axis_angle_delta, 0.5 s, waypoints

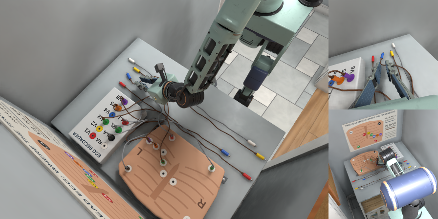R 526 -209 47, -3 -81 -58, -100 4 -1, 18. Base. Camera 800 171 828, -28 -28 -92, -61 79 -5

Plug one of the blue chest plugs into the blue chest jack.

position: 0.5 -5.4 -1.0; rotation: 0.00 0.01 -1.00 11.2
base: 0.0 0.0 0.0
